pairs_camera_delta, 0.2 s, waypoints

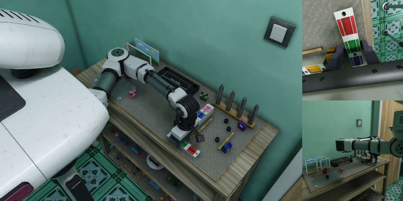R 130 167 1062, 3 66 75, -70 55 -45, 46. Base. Camera 946, -4 -66 -75

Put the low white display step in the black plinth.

position x=+0 y=+7 z=+8 rotation rx=+0.0 ry=+0.1 rz=-0.1 | base forward=+0 left=+0 turn_left=+0.0
